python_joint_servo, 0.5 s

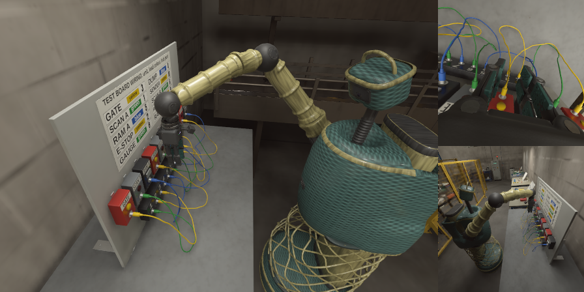R joints 139 4 47 79 -31 -77 47, 762 96 290, -4 0 -100, 2 100 0, 33. Torso joints 486. Base. Camera 539 746 831, 6 -81 -58, -100 -10 2
arm.servo_j([2.427, 0.073, 0.821, 1.371, -0.534, -1.346, 0.826])
arm.gripper.move(0.033)
torso.move(0.486)
base.move(0.000, 0.000, 0.000)

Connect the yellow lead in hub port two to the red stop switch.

arm.servo_j([2.638, 0.162, 0.885, 1.640, -0.483, -1.321, 0.946])
